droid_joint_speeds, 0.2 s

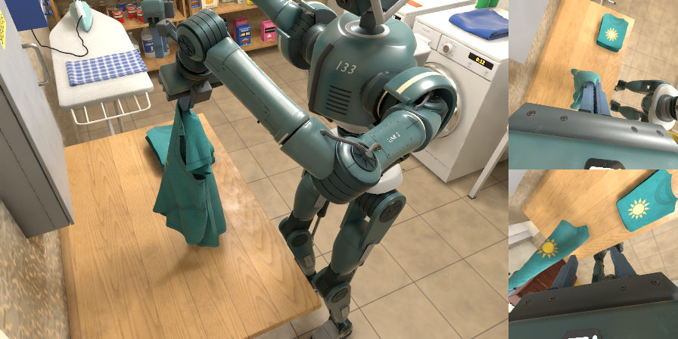R joints 138 51 -117 90 -53 91 56, 460 -257 484, 7 22 -97, -34 -91 -24, 60. L joints 100 27 -64 83 -72 92 -20, 483 32 502, 6 -51 -86, -99 -10 0, 3. Torso joints 486. Base. Camera 641 690 928, -31 -67 -68, -91 42 0

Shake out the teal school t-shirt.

[-0.21, 0.33, 0.22, 0.02, 0.04, 0.11, -1.23, 0.46, 0.27, -0.22, -0.07, -0.39, 0.07, 0.45, -0.18, 0.96, 0.000, 0.000, 0.000, 0.00]
